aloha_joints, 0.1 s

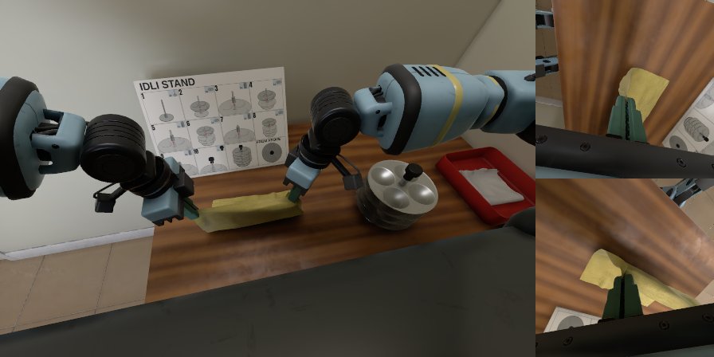R joints 113 43 -100 121 93 -71 31, 394 -125 154, -4 21 -98, -71 69 18, 2. L joints 136 33 -126 122 100 -50 -9, 394 104 156, 1 -21 -98, 100 2 1, 2. Torso joints 457. Base. Camera 155 -14 564, 58 -12 -80, -20 -98 0
[2.365, 0.568, -2.193, 2.131, 1.744, -0.864, -0.165, 0.02, 1.974, 0.758, -1.749, 2.113, 1.619, -1.231, 0.544, 0.02, 0.457, 0.000, 0.000, 0.000]

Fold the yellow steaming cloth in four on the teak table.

[2.356, 0.566, -2.214, 2.200, 1.665, -0.836, -0.071, 0.00, 1.951, 0.776, -1.762, 2.181, 1.575, -1.212, 0.652, 0.05, 0.457, 0.000, 0.000, 0.000]
